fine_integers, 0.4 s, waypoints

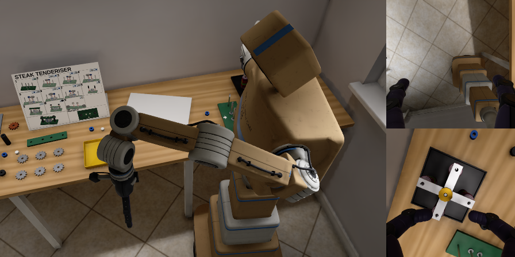R -132 -675 192, -10 -7 -99, -51 86 -1, 50, tips 0 -33 131, 0 33 132. L 482 256 489, 0 0 -100, 0 -100 0, 126, tips 0 75 146, 0 -74 147. Base. Camera 347 701 1336, -6 -63 -77, -100 8 1
-13194,-67509,19213,7975,-29186,592,4955,0,-3342,13126,0,3272,13154,48165,25636,48874,-31406,15,42,12610,0,7455,14602,0,-7408,14653,0,0,0

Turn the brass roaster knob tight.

-12350,-65095,20928,10546,-26624,1670,5007,0,-3308,13078,0,3275,13101,48152,25612,48885,-31414,11,52,12610,0,7455,14602,0,-7408,14653,0,-1,0
